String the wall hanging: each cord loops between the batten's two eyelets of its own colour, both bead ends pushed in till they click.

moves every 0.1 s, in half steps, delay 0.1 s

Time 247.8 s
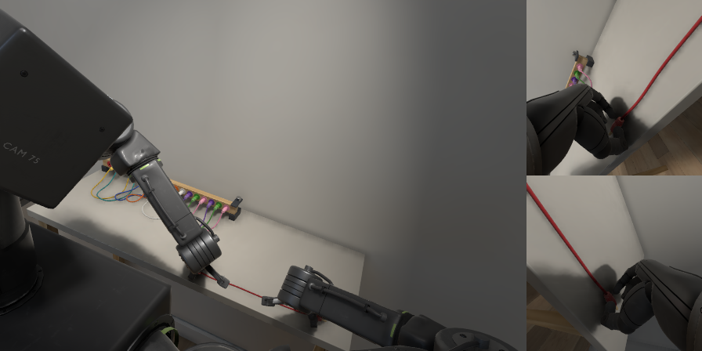C530 R557662374536592487534500594005t515526591i515552592m506536562r492534555l482532550e575589302 L484662399469595511468500405006t515475591i515449592m505463562r492466555l482467550e435571393

R497504499t500502500i500495500
Rt500498500i500499500 Lt500502500i499500500
Rt501501498i501498498l500500499 Lt500499499i500502499r500500499
Rt501504497i501495497m500500497r500500497l500500498 Lt501496497i501505497m500500497r500500498l500500498
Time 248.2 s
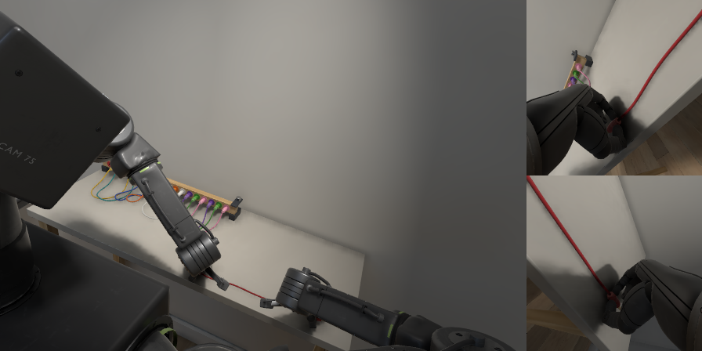C530 R557662374537592487534500594003t514527591i515548592m506536562r492534555l482532550e575590302 L484662399470595511468501405003t514473591i516452591m505463562r492466555l482467550e435572393

Rt501506497i501494497 Lt501494497i501506497r500500497
R497498499l501500498 L497500499l501500498
R497488499t500506498i501494498m500500497r500500498l501500498 L497490497t500494498i501507498m500500497r500500498l501500498
R496474499r500500498 L499476496r500500498
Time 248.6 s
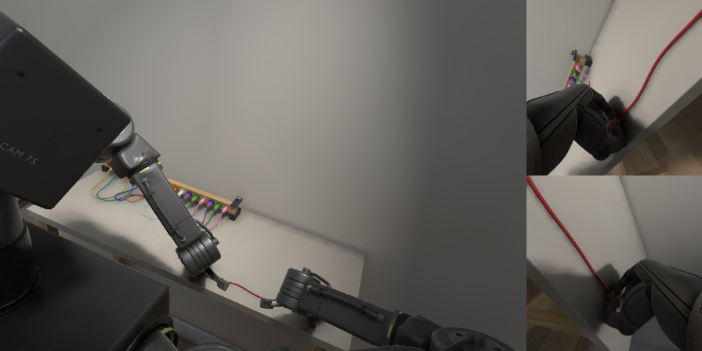C530 R557663374537592487534500594002t515528589i516548590m506537559r492534553l482532548e575590302 L484663399470595511468501405002t515472589i516453590m506463559r492467553l482467548e435572393

R494452500m500500497r500500498l500500498 L501454497t500495499i501506498m500500497r500500498l500500498e499460490
R492436501t501503499i501497499m500500497r500500498l500500498 L503436497t501497499i501504498m500500497r500500498l500500498e498444484
R492432501t501502499r499500498 L505432496t500498500i500503499r500500498e501436478
R492438501m500501499r499501499l500501499 L503436497r500499499l500499499e498446482
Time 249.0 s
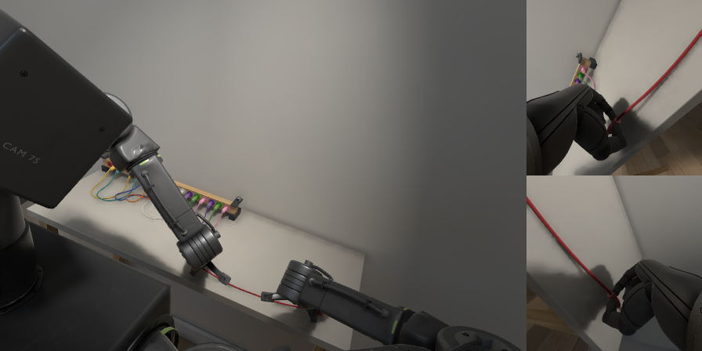C530 R556656374537592487534500594002t514528590i516547591m506537556r492534550l483533546e575588301 L484657399470595511468501405002t515473590i516453592m506463556r492467551l483467546e434567392

R494458500i500497499 L501456497i501503498
Rl500501500 Lm500500501l500499500
Lt501496499i501505498r499499499
R497496499
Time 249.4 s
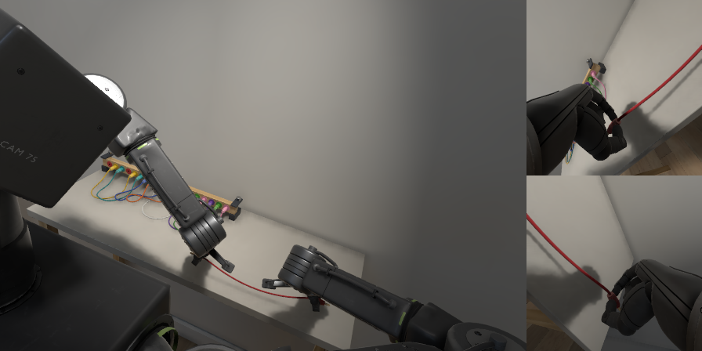C530 R556649374537592487534500594003t515527590i516547592m506537555r491535549l482534545e575585300 L485649398470595511468501405002t514473590i516453592m506463555r492466550l482466545e434559389

hold
hold
hold
hold
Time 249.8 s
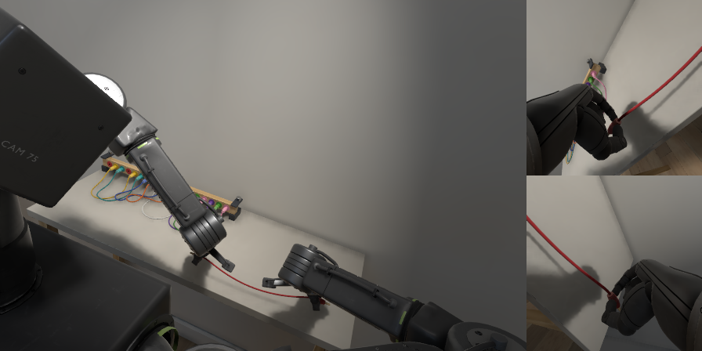C530 R556648374537592487534500594003t515527590i515547592m506538555r491535549l482534545e575585300 L485648398469595511468500405002t515473591i516454592m506463555r491465549l482466545e434559389

R496500501
L496500501
R496498501
hold
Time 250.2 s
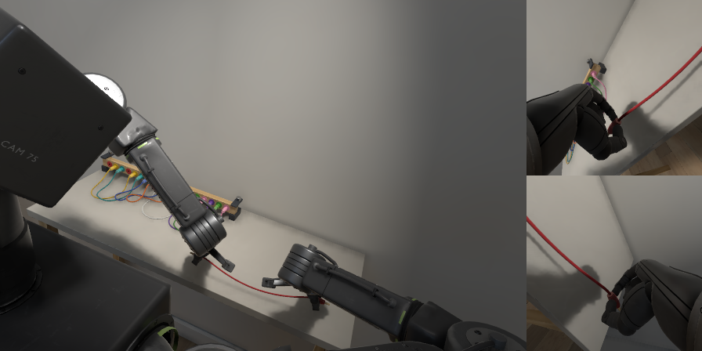C530 R555648374537592487534500594003t515527590i515547592m506538555r491535549l482534545e575585300 L485648398469595511468500405002t515473591i516454592m506463555r491465549l482466545e434559389

hold
hold
hold
B503506500
B507515500
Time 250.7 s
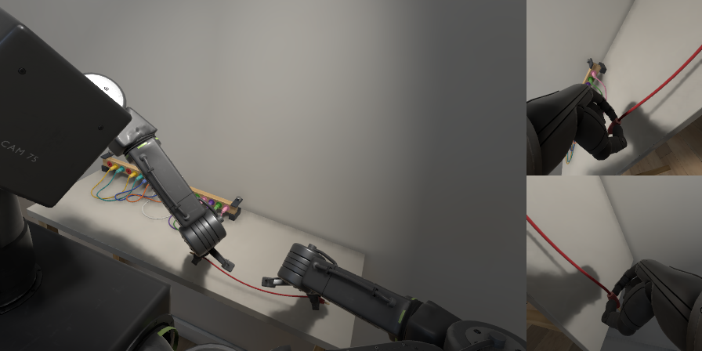C530 R555648375537592487534500594003t515527590i515547592m506538555r491535549l482534545e575585300 L485648399469595511468500405002t515473591i516454592m506463555r491465549l482466545e433559390

L494500502 B513526500
Rt500502500i501497498m500500501 B517536500
B521544500
R496498499t500503500i501496498 B525550500
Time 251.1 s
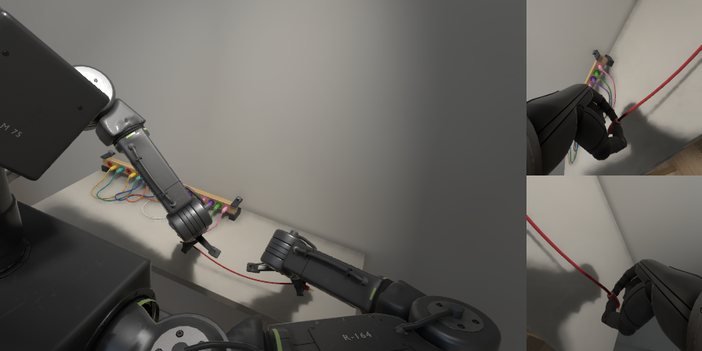C530 R546648385537592487534500594003t515527590i516547591m506537555r491535549l482534545e567584309 L475649409469595511468500405002t515473591i516454592m506463555r491465549l482466545e425559398

B527554500
B528557500
B528558500
B527556500
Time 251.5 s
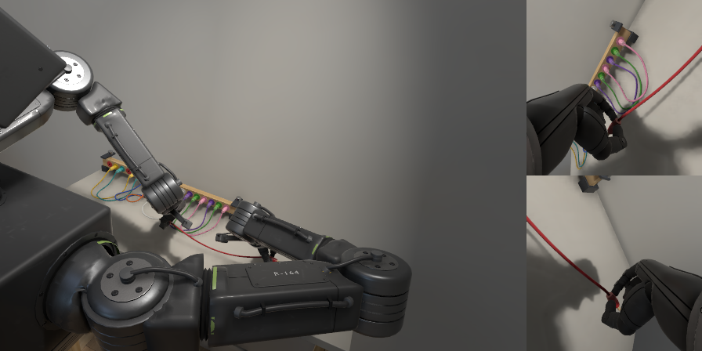C530 R527648405537592487534500594003t515527591i516547591m506538556r491535549l482534545e549585328 L457649429469595511468500405002t515473591i516454592m506463555r491465549l482466545e408559417

B525552500
B523547500
B520539500
B515530500
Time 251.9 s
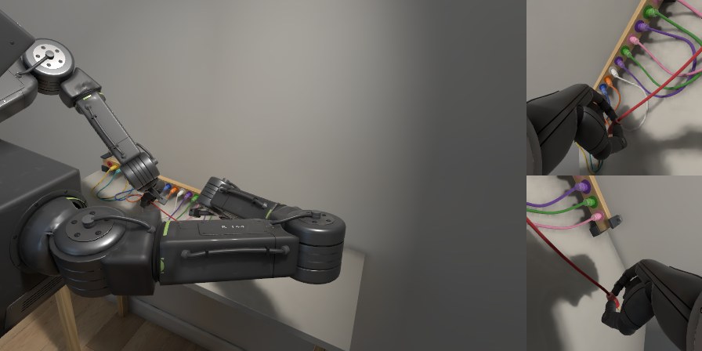C530 R510648423537592486534500594003t515527591i516547591m506538556r491535549l482534545e532585347 L440649447470595511468500405002t515473591i516454592m506463555r491465549l482466545e391559436

B510520500
B504510500
hold
hold
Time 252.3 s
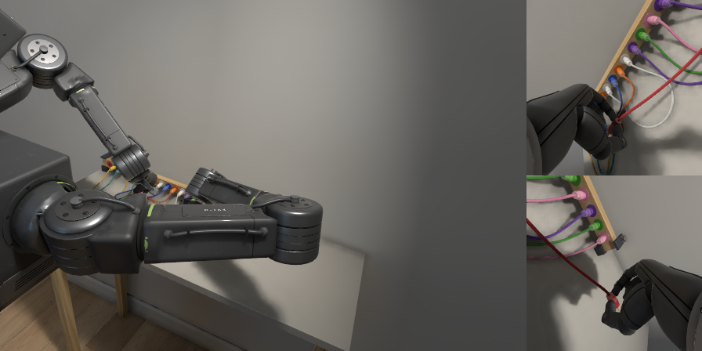C530 R504648429537592486534500594003t515527591i516547591m506538556r491535549l482534545e525585354 L434649453470595511468500405002t515473591i516454592m506463555r491465549l482466545e383559444

hold
hold
hold
hold
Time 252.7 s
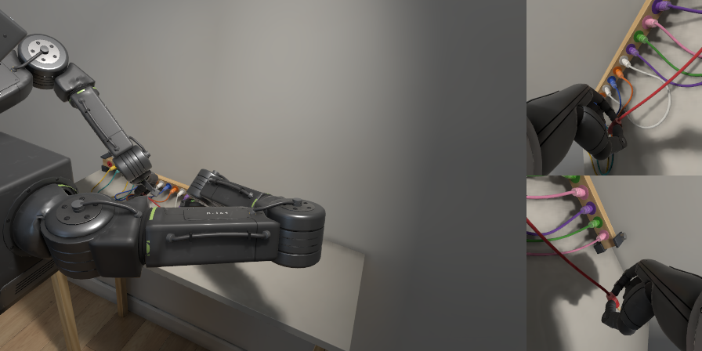C530 R505648429537592487534500594003t515527591i516547591m506538556r491535549l482534545e525585354 L435649453469595511468500405002t515473591i516454592m506463555r491465549l482466545e383559444

hold
hold
hold
hold
R467496509500488500500 L477496508499512498500
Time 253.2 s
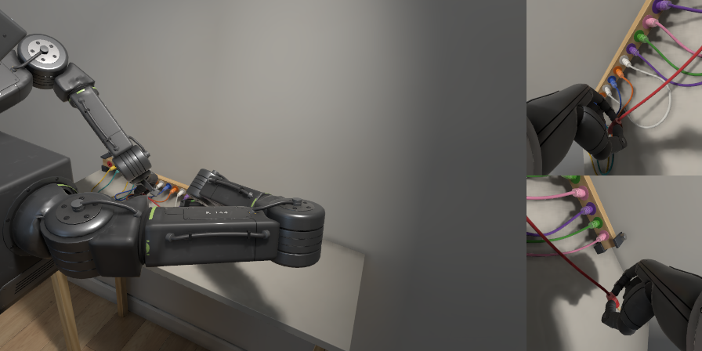C530 R505648429537592487534500594003t515527591i516547591m506538556r491535549l482534545e525585354 L435648453469595511468500405002t515473591i516454592m506463555r491465549l482466545e383559444

R435494521501476502500 L457494515499524498500
R398490536501464504500 L433490526499536498500
R374488545502456506500e480490575 L418490531499544498500t500496499i501505496e380490534
R360486549502450506500e473488586 L410488534497550497500t500495499i501506496m500500499e351502536
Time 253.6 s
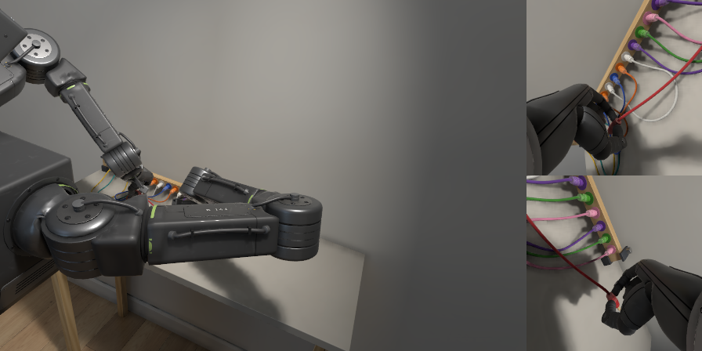C530 R497648432537592491523500597003t515527591i516547591m506538556r491535549l482534545e524584359 L429648455471595514458501409002t515473591i516454592m506463555r491465549l482466545e376557446

R356488549502448506500t500505498i500496498m500500499e466488590 L408488533497552497500t500494498r500499499l500499499e329520531
R354486550500446506500t501506498i501495498r500501499l500501499e461490592 L406488533497554497500t500493497i501507495m500499498e313532517
R354486550500446506500t501506497i501494497m500500498r500501498e454492591 L406488533497554497500t501492497i502508495r500499498l500499499e307546500
R354486550500446506500t501507497i501493496e447492591 L406488535497554497500l500500499e309550481
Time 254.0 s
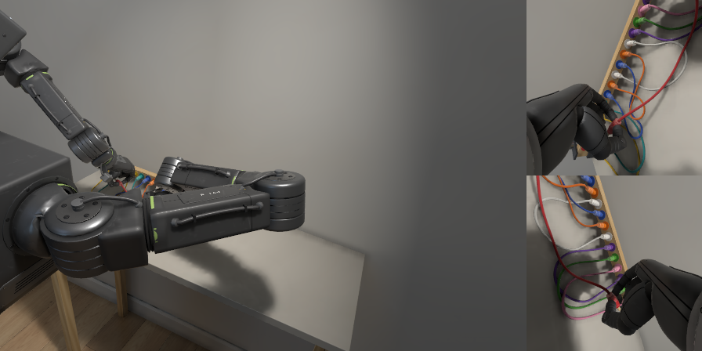C530 R473646441535594502494500600002t515527591i516547592m506538555r491535549l482534545e518582374 L414646462478595520433500426002t514473591i516454592m506463554r491465548l482465544e349559451

R355488551500446506500t501508497m500500498l500501499e442492588 L406488535497554499500t501492497m500500499r500499499e319552462
R357488551500446506500i501492496e437494586 L406488535497554499500i500509494e336550445
R357488551498446507500r500501499l500500499e431494582 L408488535497554499500e354546435
R357488551498446507500t501508496e426494577 L408488535497552499500e378540431
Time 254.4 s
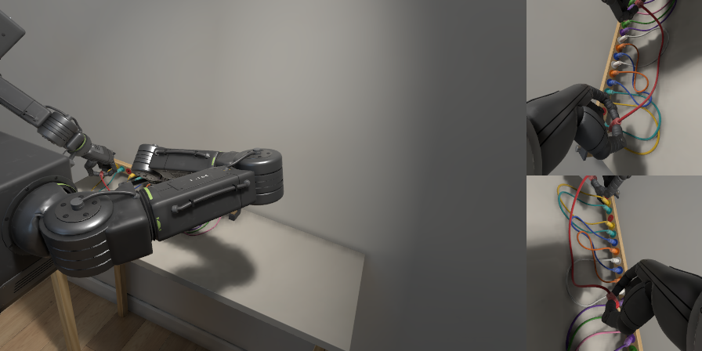C530 R449644450530595512464500593002t515527591i515547592m506538553r491536548l481535543e509581390 L399644468486596524413499451002t514472590i518454592m506462553r491464547l481465543e317567446

R357486551498448507500e420494575 L411486536497554499500e399536432
R357488553498446507500e415496571 L412488538499554498500e416540436
R362490555498446507500e411500566 L416488538499556498500e434546447
R380508570496442508500e410510557 L432498541497560499500e466548476
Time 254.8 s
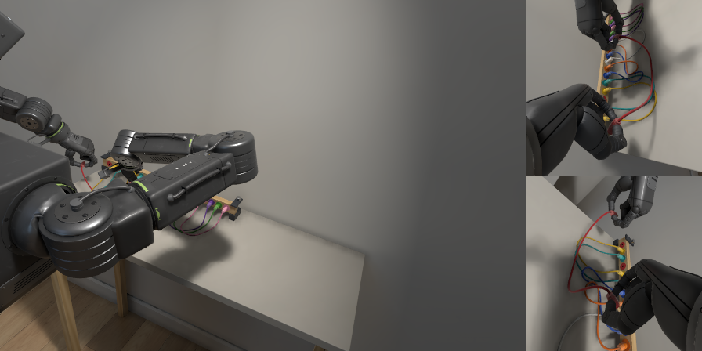C530 R424642459523596518437500578002t515527591i515547592m506538553r491536547l481535543e495579403 L384642474494597525402499480002t515473591i516454592m506462553r491464547l481465543e298574434

R408526588496440508500 L455508541496562499500e497538503
R450542598496444508500 L489520542496558499500e526526531
R488550598500452506500 L515530543497550499500e547518549
R510548581500464506500 L530534542499540498500e555514553
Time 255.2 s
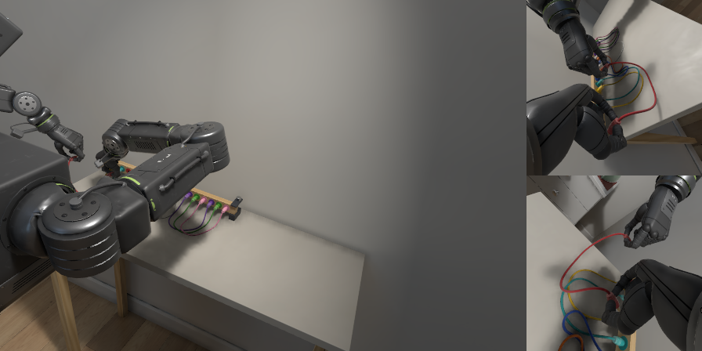C530 R406646472514597520415501552002t515527591i515547592m506538553r491536547l481535543e480582412 L374644482503597523401499514002t515473591i516454592m506462553r491464547l481465543e295581432

R518540562502472506500 L529532539500530500500e555512548
R515526535 L519520525
R510512516
Lt500494498i501508494
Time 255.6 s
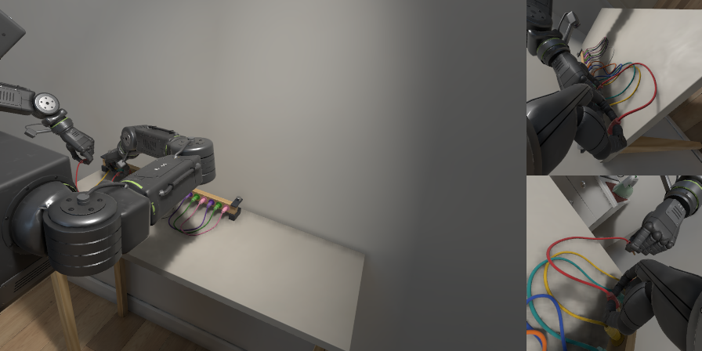C530 R407653484507597521407499535002t515527591i515547592m506538553r491536547l481535543e475593414 L379649489507598521405500533002t515473591i516454592m506462553r491464547l481465543e304583440

Rt500506497i501495496 Lt500496499i501505496
Rt500503499i501496498 L501500497t500497499i501505497m500500501r500500501
Rm500500501r500499501l501500501 L501500497m500500502r500501501l501500501
Ri501496498m500500502r500499502 Li501505497
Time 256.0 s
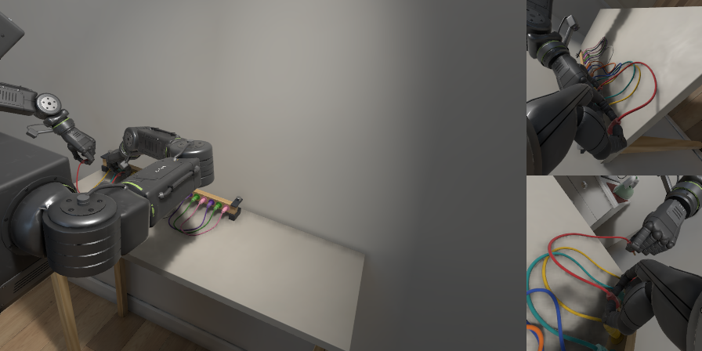C530 R408654485506597522406498535002t515527591i515547592m506538553r491536547l481535543e475594414 L379649489507597521406500533002t515473591i516454592m506462553r491464547l481465543e304583441

Lr500501501
R502498495 L502498495
R504498494 L504498494
L505498496500502500500
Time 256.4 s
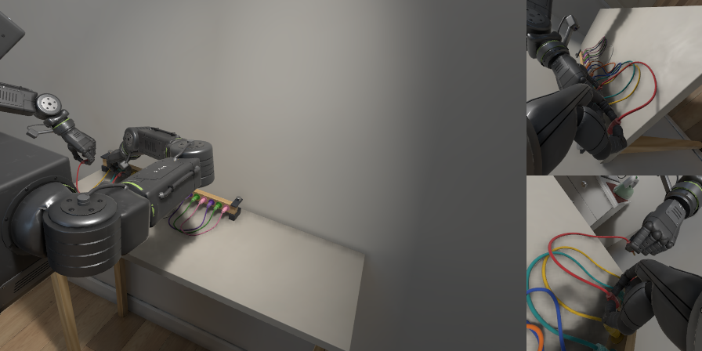C530 R408654485506597522406498535003t515527591i516547592m506537555r492535549l482535544e475594414 L379650489507597521406500533002t515473591i516454592m506462555r492465549l482465544e304583441

hold
L501498497
hold
hold
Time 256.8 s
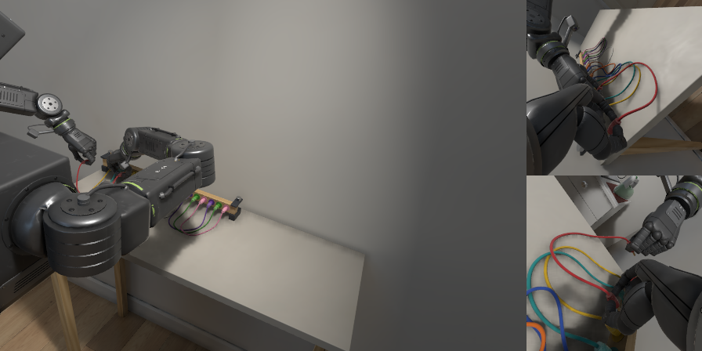C530 R408654484506597522406498535003t515527591i516547592m506538555r492535549l482535544e475594414 L379650489508597521406500534003t515473591i516454592m506462555r492465549l482465544e304583441

R503498501
R504498505500502500500
R505498507
R505498507
R505498507
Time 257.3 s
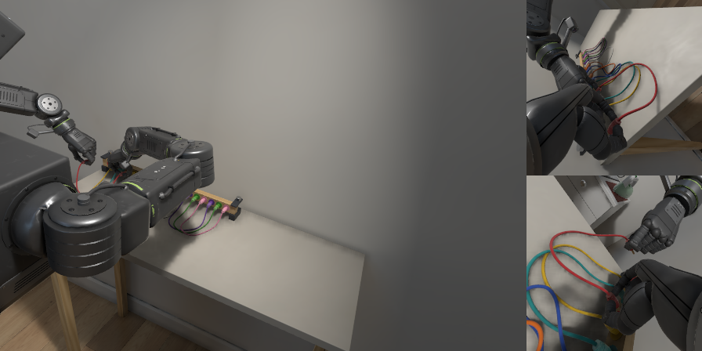C530 R409654485507597522407498535003t515527591i516547592m506538555r492535549l482535544e475594414 L379650489508597521406500534003t515473591i516454592m506462555r492465549l482465544e304583441

R505498507500500500500
hold
hold
hold
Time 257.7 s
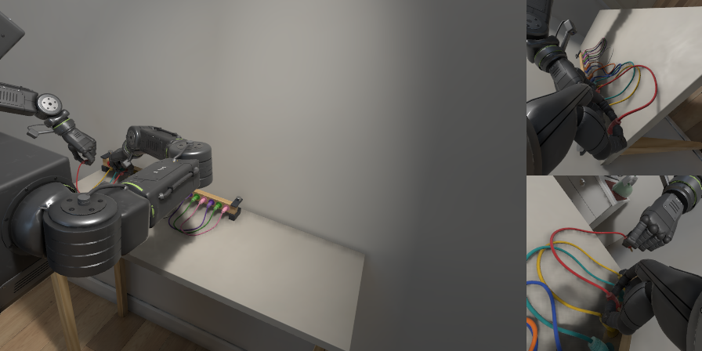C530 R409653487507597522407498535003t515527591i516547592m506538555r492535549l482535544e474595414 L379649489508597521406500534003t515473591i516454592m506462555r492465549l482465544e304583441

R503500501t500505498m500500501l500499501
R503502503t501508496i501493495
R504502505500502500500t501511495i502490494m500500499r500500499l500500499
R504504505t501513493i502488492
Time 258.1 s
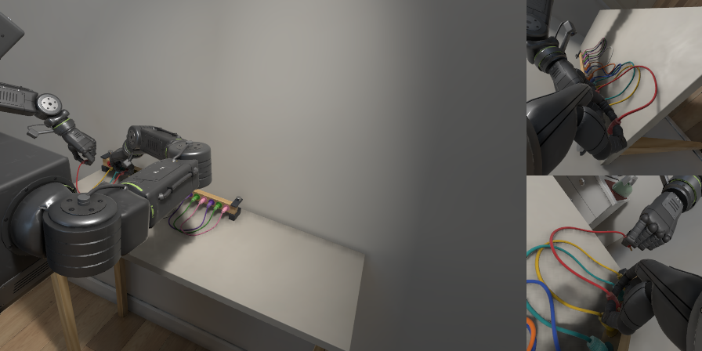C530 R409654487507597522407498536002t515527591i516547591m506537555r492535549l482534545e474595414 L379649489508597521406500534003t515473591i516454592m506462555r492465549l482465544e304583441

R506504506t501515492i503487491m500500498
R506504506t502517491i504485490r500501499
R506504506t501519489i503484488
R507504508t502521488i504482487
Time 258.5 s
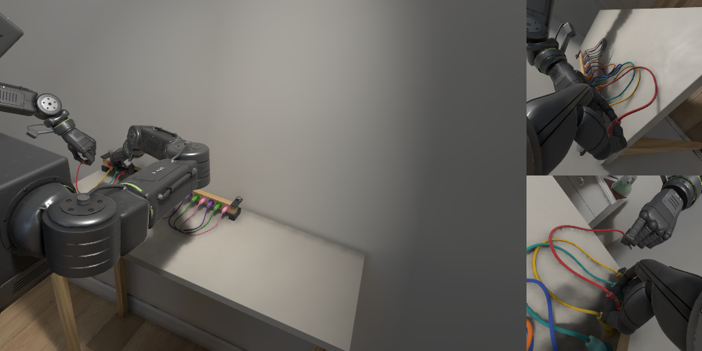C530 R409654488507597522407498536002t516527591i516546591m506537553r492536548l482535543e473596414 L379649488508597521406500534003t515473591i516454592m506462555r492465549l482465544e304583441

R509504507
R509504507
hold
hold
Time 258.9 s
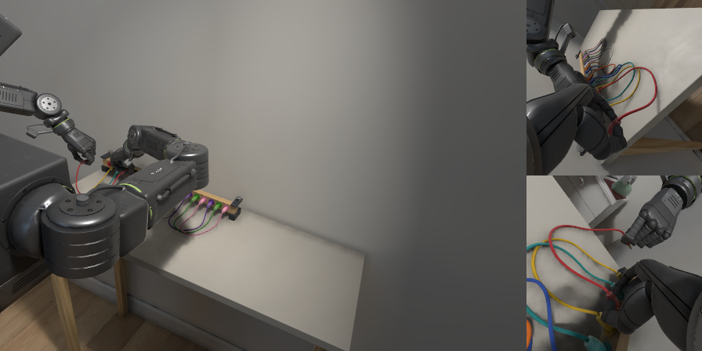C530 R409654488506597522407498536001t516528591i516546591m506537553r492536547l482535543e473596414 L379649488508597521406500534003t515473591i516454592m506462555r492465549l482465544e305583441

R507504502t501516491i503486491
R506504498t500506497i501495497
Rt500499500i500501500
Rt500498500
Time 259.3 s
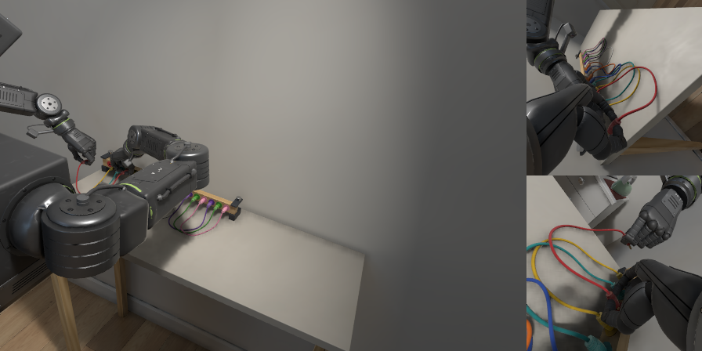C530 R410654488506597522407498536002t516528591i516547591m506537553r492536547l482535543e473596414 L379650489508597521406500534003t515473591i516454592m506462555r492465549l482465544e305583441

R502504495506502498500t500497500i500502500
R501502491513502495500t500497500i500502500
R498502484519502493500t500496500i500504500
R496502476523500492500t500495501
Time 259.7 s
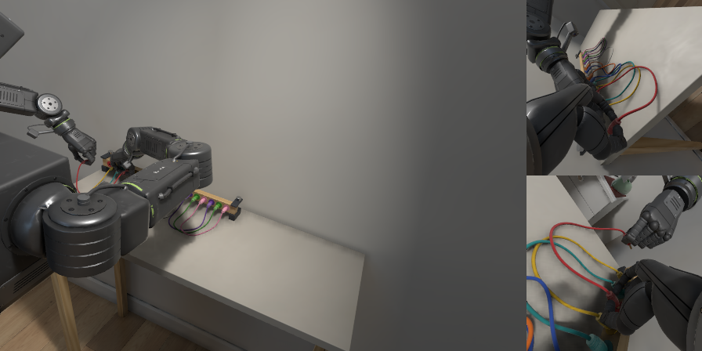C530 R410654488508596526407498537005t516526590i516549591m506537553r492536547l482535543e474595414 L379650489508597521406500534003t515473591i516454592m506462555r492465549l482465544e305583441

R494502470523500492500i499504500
R494500472523500494500t500496501e515468495
R496498478i499501501
Rt500502500i500501501m500499504r500500501l500499503
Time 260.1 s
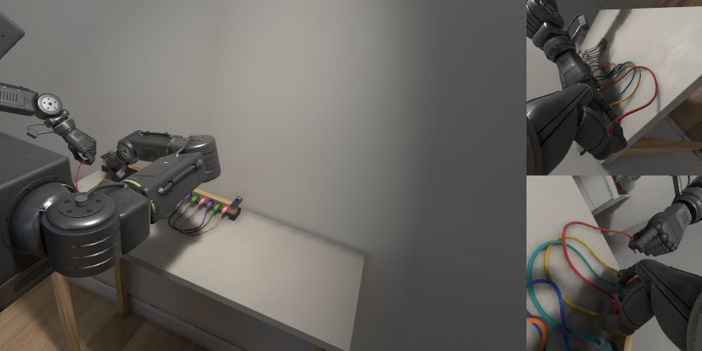C530 R409654485513591538407497537011t516521591i515553591m506537553r492536547l482535543e477590413 L379649489508597521406500534003t515473591i516454592m506462555r492465549l482465544e304583441

Rt499504500m500499506r500497503 L501498497
Rm500499506r500499503l501498503
Rm500500505r500499505l501499504
Ri499500500r500500504
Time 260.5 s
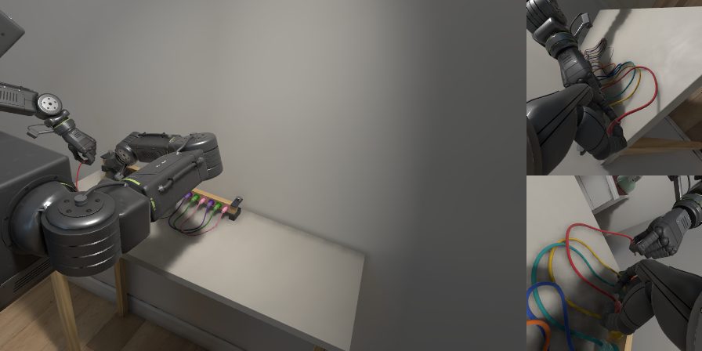C530 R409654484513591540407497537008t515524591i515554592m506536559r492535550l482533546e478589413 L379649489508597521406500534003t515473591i516454592m506462555r492465549l482465544e304583441

R501500496506500498500t500504499i500495500m499500503r500499505l500500503
R499500496513500495500
R496500495515502495500t500504500i501495500m500500501
Ri501495500
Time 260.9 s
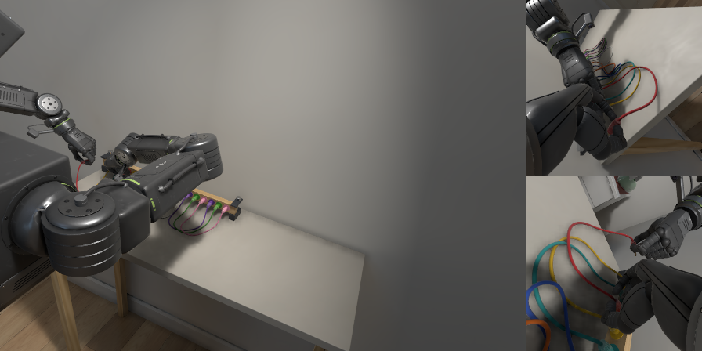C530 R409654484514589544407497537003t515528590i515550592m505536562r492534556l482533550e478589413 L379649489508597521406500534003t515473591i516454592m506462555r492465549l482465544e304583441

Ri500495500
R501500497t499503500i500495500
R503500501t499504500i500496500
R505502507t500504500i501495499
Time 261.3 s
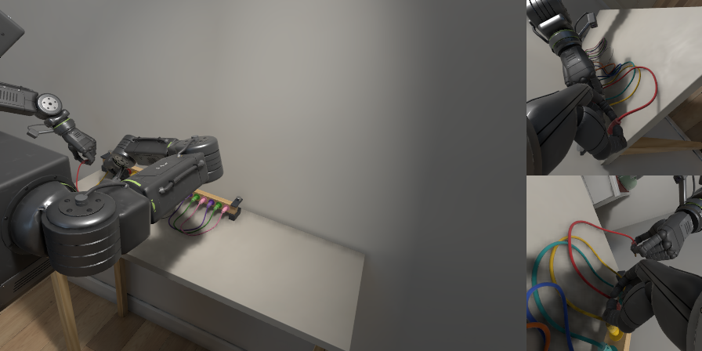C530 R408654484515587546407497537000t515530591i516544592m506536563r492534556l482533550e479590413 L379649489508597521406500534003t515473591i516454592m506462555r492465549l482465544e304583441

R506502511t500505499i501495498
R507502514t500505499
R508500516t500504497r500500499
R510498518t501510494i502490493m500500498r500500498l500500498
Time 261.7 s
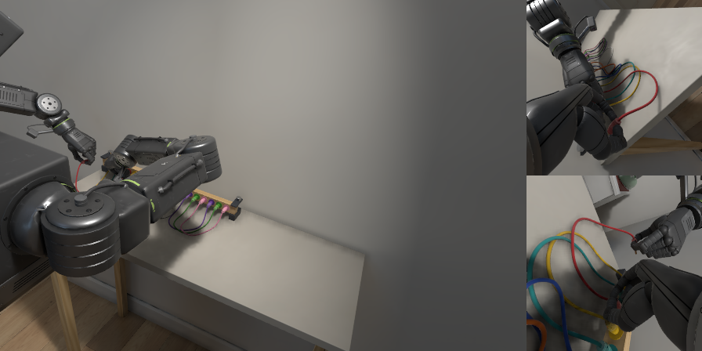C530 R409655485515587546407497537000t515532591i516543592m506536563r492534556l482533550e478590413 L379649489508597521406500534003t515473591i516454592m506462555r492465549l482465544e304583441

R510498516t502516489i503485488m500500497r500500497l501500498
Rt502518489i504484488
R508500512m500500497r500500498l501501498
Rm500500497r500500498
